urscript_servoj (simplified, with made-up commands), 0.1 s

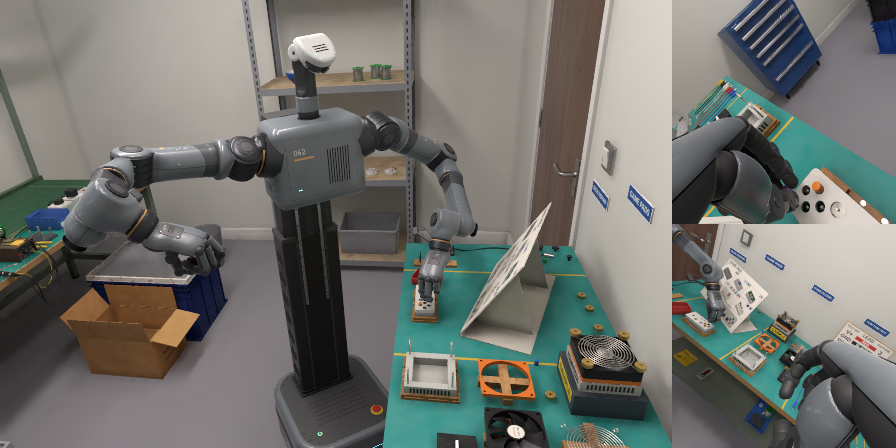R joints 53 98 -57 72 -35 87 106, 499 -419 433, -12 15 -98, 43 90 9, 10, tips 17 28 108, 26 65 109, 6 44 75, -13 40 66. L joints -16 61 -17 115 -109 42 143, 366 200 82, 1 -1 -100, -63 78 -1, 1, tips 17 -38 123, 24 -55 125, 6 -56 124, -14 -42 57. Torso joints 764. Base. Camera 1363 -476 910, -83 34 -44, 41 91 -8
right: servoj([0.9330, 1.7044, -0.9882, 1.2501, -0.6054, 1.5247, 1.8457])
right: rq_move(228)
right: set_thumb([0.017, 0.028, 0.108])
right: set_index([0.026, 0.065, 0.109])
right: set_middle([0.006, 0.044, 0.075])
right: set_ring([-0.013, 0.040, 0.066])
left: servoj([-0.2804, 1.0693, -0.3054, 2.0132, -1.8961, 0.7252, 2.5041])
left: rq_move(254)
left: set_thumb([0.017, -0.038, 0.123])
left: set_index([0.024, -0.055, 0.125])
left: set_middle([0.006, -0.056, 0.124])
left: set_ring([-0.014, -0.042, 0.057])
set_torso([0.764])
set_base([0.000, 0.000, 0.0000])

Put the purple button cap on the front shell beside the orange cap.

right: rq_move(229)
right: set_thumb([0.018, 0.028, 0.107])
right: set_index([0.025, 0.065, 0.109])
right: set_middle([0.006, 0.044, 0.074])
left: servoj([-0.1924, 1.0569, -0.3495, 2.0317, -2.0190, 0.8510, 2.6563])
left: rq_move(255)
left: set_thumb([0.018, -0.047, 0.121])
left: set_index([0.024, -0.051, 0.123])
left: set_middle([0.006, -0.051, 0.122])
left: set_ring([-0.013, -0.042, 0.057])
set_base([0.000, 0.000, -0.0002])
